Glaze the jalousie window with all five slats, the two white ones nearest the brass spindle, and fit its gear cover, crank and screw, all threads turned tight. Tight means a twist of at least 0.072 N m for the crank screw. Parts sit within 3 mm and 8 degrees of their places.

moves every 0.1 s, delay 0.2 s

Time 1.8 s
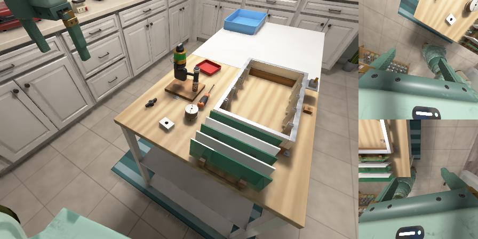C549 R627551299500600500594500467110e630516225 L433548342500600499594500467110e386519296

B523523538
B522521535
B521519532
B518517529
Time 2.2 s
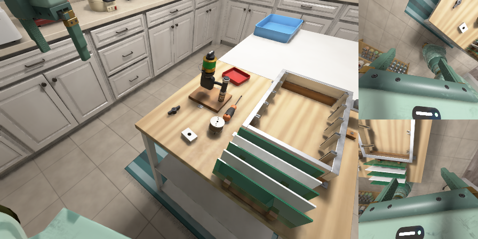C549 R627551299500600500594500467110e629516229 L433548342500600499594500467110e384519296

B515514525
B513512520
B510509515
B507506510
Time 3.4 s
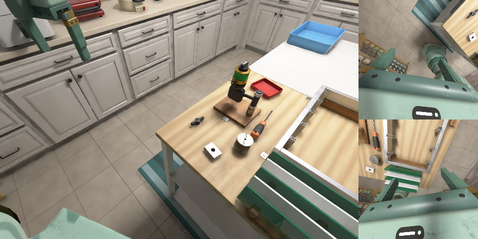C549 R627551299500600500594500466110e629517229 L433548342500600499594500467110e384519296

R472517508500505500500
R464521510500507500500
R460524511500508500500
R460525511501508500500
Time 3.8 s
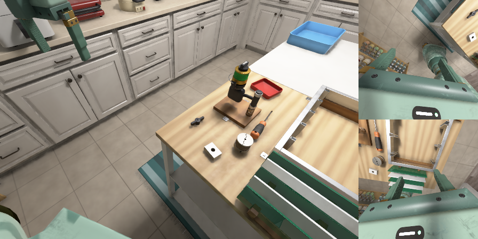C549 R616558302500600500591499459076e629518232 L433548342500600499594500467110e384519296

R459526511501508501500
R459525512501508501500
R458525512500508500500
R458526511500508500500
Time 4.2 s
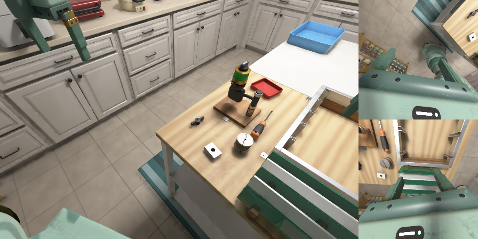C549 R598570308500600500586500448076e626519240 L433548342500600500594500467110e384519296

R458526511501508501500
R459525511501508501500
R459525512500508500500
R459525512500508500500
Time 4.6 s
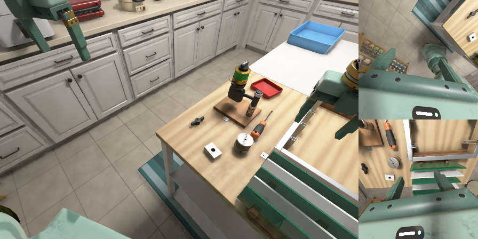C549 R580582313500600500578500438076e620522252 L433548342500600500594500467110e384519296

R459525512501508501500
R459525511501509501500
R459525511501509500500
R459526512501508500500
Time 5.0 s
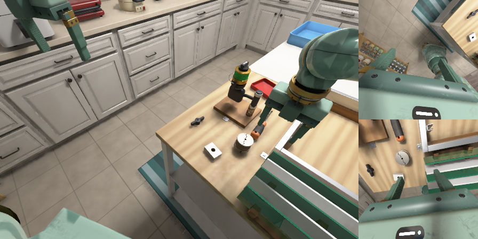C549 R559594318501600500568500427076e610525265 L433548342500600500594500467110e384519296

R459526512501508500500
R460525512500508500500
R462524511500507501500
R465522510501507501500
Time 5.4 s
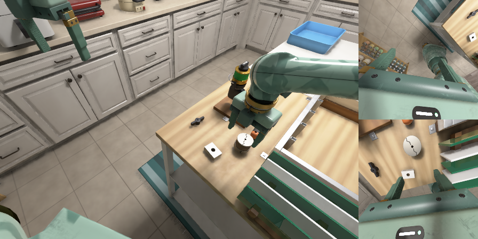C549 R541606324501600500559499419076e595530276 L433548342500600500594500467110e384519296

R474516508501506500500
R482510505501504500500
R492505503
R498501501
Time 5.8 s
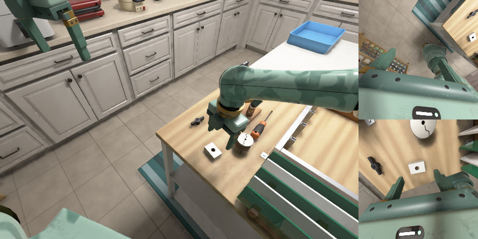C549 R531612326501600500553500415076e585535282 L433548342500600499594500467110e384519296

hold
hold
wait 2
R501508499
R501517499
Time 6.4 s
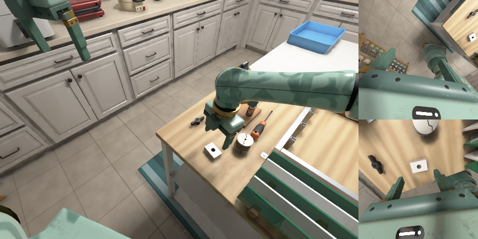C549 R531613327500600501553500415076e584536282 L433548342500600499594500467110e384519296

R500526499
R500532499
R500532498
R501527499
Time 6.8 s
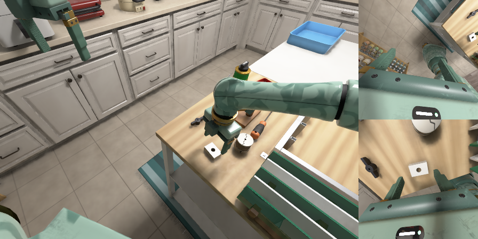C549 R531623326500600500553500415076e583543282 L433548342500600499594500467110e384519296

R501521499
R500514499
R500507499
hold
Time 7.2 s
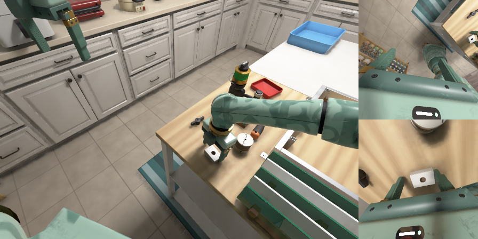C549 R531633326500600501553500415076e581549282 L433548342500600500594500467110e384519296

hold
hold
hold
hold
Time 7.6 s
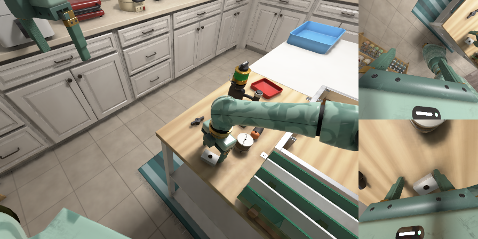C549 R531634326500600501553500415076e581550282 L433548342500600499594500467110e384519296

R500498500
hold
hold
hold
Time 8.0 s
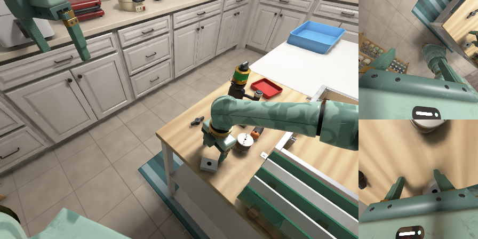C549 R531633326500600501553501415076e581549282 L433548342500600499594500467110e384519296

R500496500500496500500
R500490500500492500500
R500485499500489500500
R499483498500486500500
R499485497500486500500
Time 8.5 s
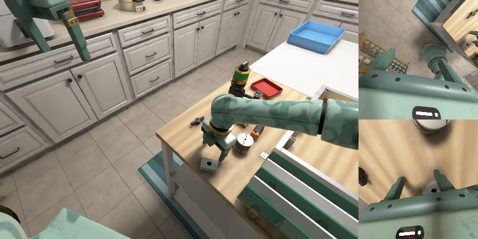C549 R531630326500600501560501420076e582548282 L433548342500600499594500467110e384519296

R498489494500486499500
R496495490500486499500
R495499487499485500500
R494503484499484500500
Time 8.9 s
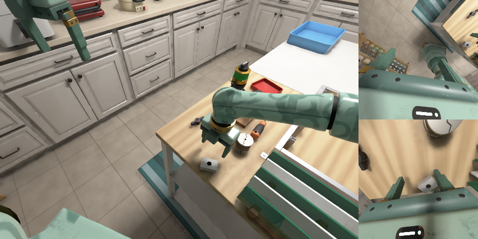C549 R530625324501600501576500435076e584545281 L433548342500600499594500467110e384519296

R493505482500483500500
R492506482500484500500
R493506483500486500500
R495507488500489500500
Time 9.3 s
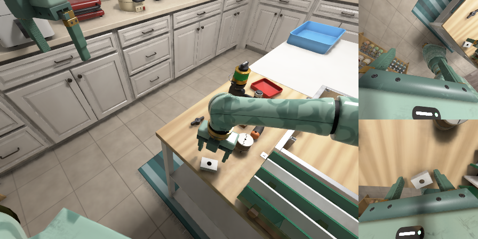C549 R527627318501600501590500455076e585547281 L433548342500600499594500467110e384519296

R497509493500492500500
R499512496500493500500
R500513498500494500500
R500508500
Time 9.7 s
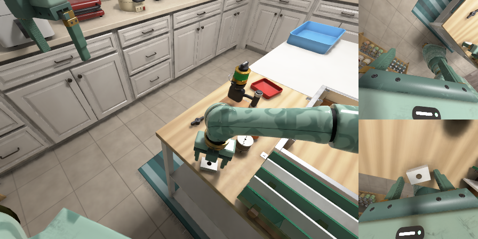C549 R525630313501600501595500470076e585550280 L433548342500600499594500467110e384519296

hold
hold
hold
R500499500500500500460
R500499499500500500460
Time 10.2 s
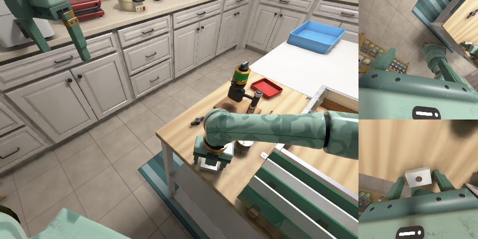C549 R525633313501600501597500474076e585552280 L433548342500600499594500467110e384519296

R500499499500500500460
R501500500500500500490
R501494500500499500490
R500483500500497500490
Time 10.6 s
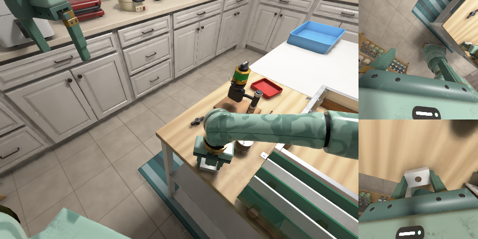C549 R525633313501600501597499474055e585552280 L433548342500600499594500467110e384519296

R504470500500494500500 L505503500500499500478
R510460500500492500500 L513509502500496500500
R520458501500491500500 L523517505500493500500
R530463502499489500500 L532523507500490500500
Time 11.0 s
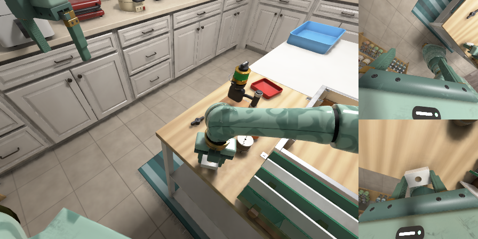C549 R528621313501600501598500482055e589544280 L435550342500600499595500469088e385519297

R539470503499488500500 L538527509500488500500
R546477503499488499500 L540530509501488500500
R550482503500489499500 L541531509501488499500
R550485503500490500500 L541530509501487499500
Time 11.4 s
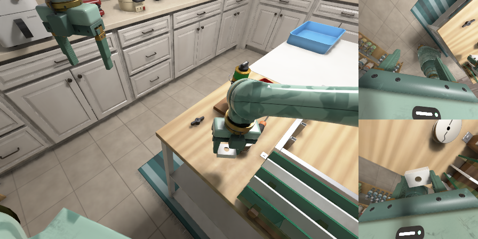C549 R544608314500600501600500499055e601536273 L450562346499600499599501485088e393520306

R550485503500490500500 L541530509501487499500
R551485503500490499500 L542530509501487499500
R551485503500490499500 L542530509500487499500
R551485503500490499500 L541530509500487500500
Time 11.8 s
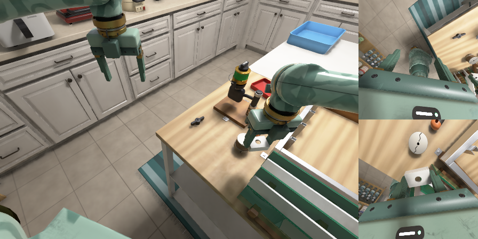C549 R566601316500600501599500515055e614534262 L468576350500600499600500505088e406522315

R549486503500491499500 L541530509501488500500
R547486503500491499500 L541531509501488499500
R539488502500492499500 L541531509501487499500
R528491501500495500500 L541531509501487499500
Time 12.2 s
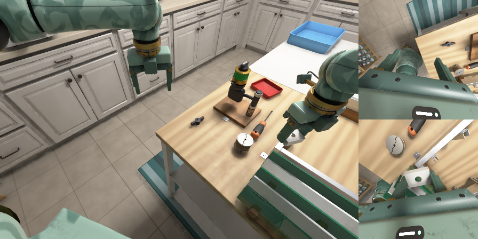C549 R585596317500600501596499528055e621534253 L484588354499600499598501521088e422526323

R517495501500497500500 L532523507501490499500
R507498500 L515510503
L503501501
L499499500
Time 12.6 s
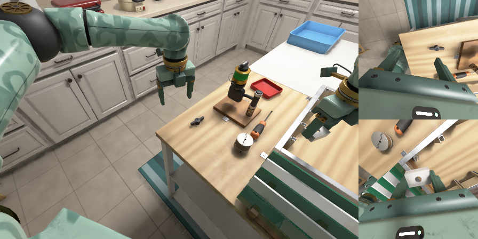C549 R596593318500600501594500535055e623534250 L499599357500600499593501537088e435531326

hold
hold
L517512504500494500500
L534525508500489500500
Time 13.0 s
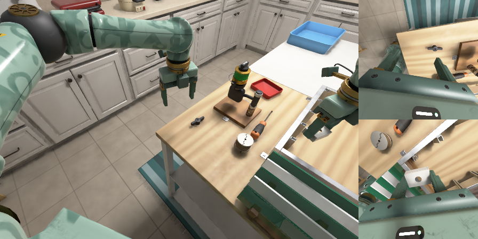C549 R596593318500600501594499535055e623534250 L499599357500600500593500537088e435531326

L540530508500488500500
L537527507500489500500
L528520505501492500500
L519514503501494500500
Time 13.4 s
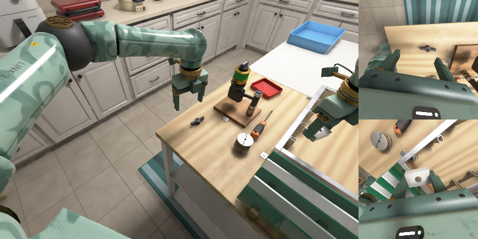C549 R596593318500600501594499535055e623534250 L512609360500600499587501550088e454539326

L509507502
L503502501501499499500
hold
hold
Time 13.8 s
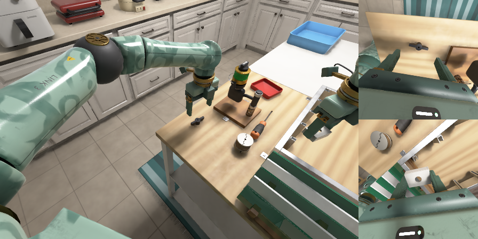C549 R596593318500600501594499535055e623534250 L519615362499600500583501556088e460542325

hold
L500499499
L499504499
L499512500
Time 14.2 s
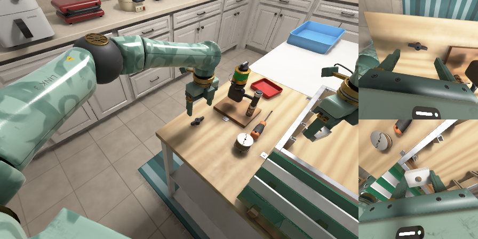C549 R596593318500600501594499535055e623534250 L520615362500600500583500556088e460542325

L499521500
L499529500
L499530500
L500525500
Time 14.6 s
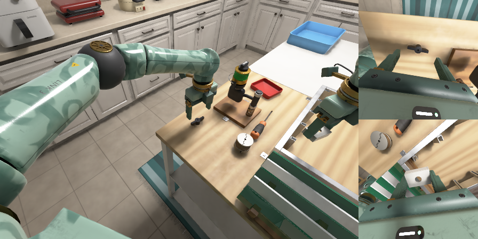C549 R596593318500600501594499535055e623534250 L519623362500600500583500556088e461547324

L500519500
L500516499
L500510499
L499504500
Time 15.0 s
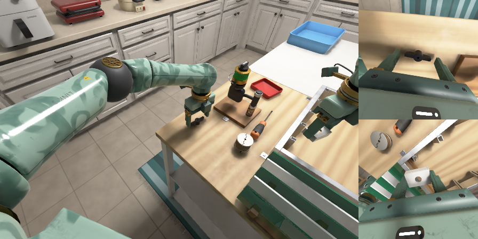C549 R596593318500600501594499535055e623534250 L519633362500600500583500556088e464554322

hold
hold
hold
hold
hold
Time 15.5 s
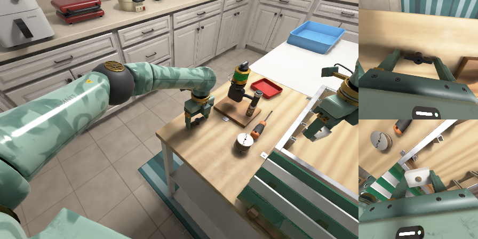C549 R596593318500600501594499535055e623534250 L519634362500600500583500556088e464554322

L500498499
hold
L500499500
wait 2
L500500499500500500460
L500499499500500500460
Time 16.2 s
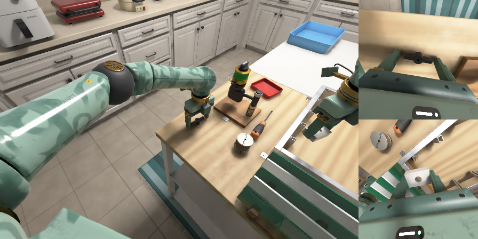C549 R596593318500600501594499535055e623534250 L519634362500600500583500556088e464554322

L499499500500500500460
L499499500500500500490
L500498499500500500490
L499490498500500500490
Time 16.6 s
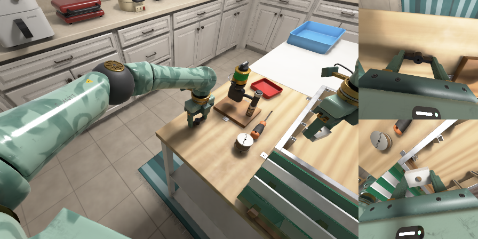C549 R596593318500600501594499535055e623534250 L519634362500600500583500556067e464554322

L498482496
L493480486500502500500e481480508
L487481474500504500500
L482481464499504500500
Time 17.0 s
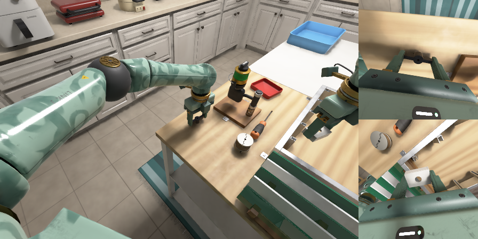C549 R596593318500600501594499535055e623534250 L518628359500600501583500555067e459549324

L479479457499505500500
L478479455499505501500
L478479456499505501500
L478479456499505501500
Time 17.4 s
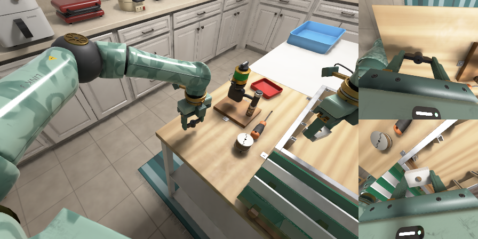C549 R596592318500600501594499535055e623534250 L510619342500600501587499549067e444539327

L478479455499505501500
L477479454499505501500
L477479455499506500500
L479480457499505500500
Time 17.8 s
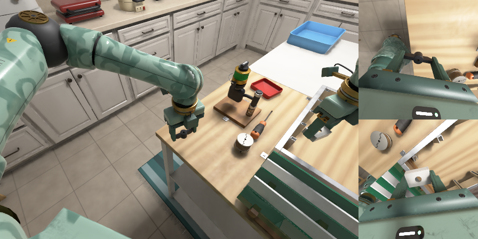C549 R596592318500600501594499535055e623534250 L501611326500600501590499543067e432530325

L481482461499505501500
L485486469499504501500
L490490479
L495494489
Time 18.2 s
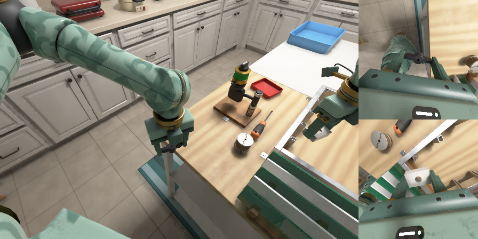C549 R596592318500600501594499535055e623534250 L492603307500600500593499536067e426523323

L498498496500501500500
L500500499500501500500
L500500500
hold
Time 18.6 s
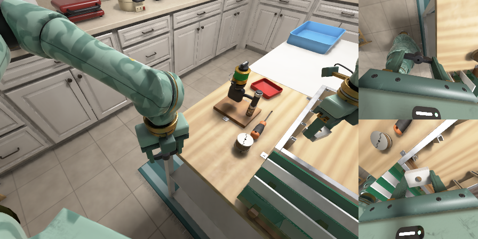C549 R596592318500600501594499535055e623534250 L491601304500600500594500535067e425522323

B499498501
B496493502
B493488502
R501499498500500500500 B490483503
